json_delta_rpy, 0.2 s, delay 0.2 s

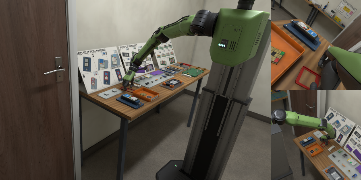R 107 -608 15, 2 1 -100, 98 21 2, 31, tips 16 15 108, 16 79 108, 6 43 75, -10 40 66. Base. Camera 1046 276 584, -69 -60 -40, -68 72 10

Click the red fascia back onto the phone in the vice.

{"arm": {"position": {"x": -3.5, "y": -0.1, "z": 1.4}, "rotation": {"roll": 0.0, "pitch": 0.1, "yaw": 0.9}, "grip": 0.33}}
